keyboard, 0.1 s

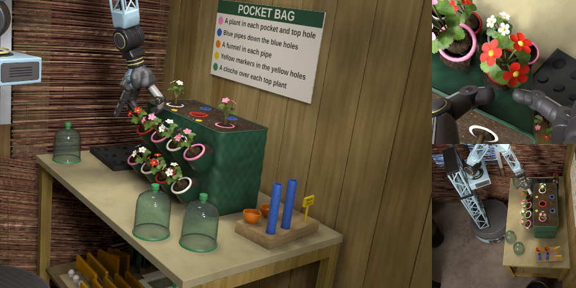R -195 423 1829, 31 95 9, -82 22 52, 26, tips 0 -26 157, 30 125 157, 0 23 160, -30 118 163. Camera 682, 3 27 96, 99 -11 0

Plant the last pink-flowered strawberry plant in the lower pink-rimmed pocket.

> a2 r3 w5 i1 e1 ring 0 1 -1
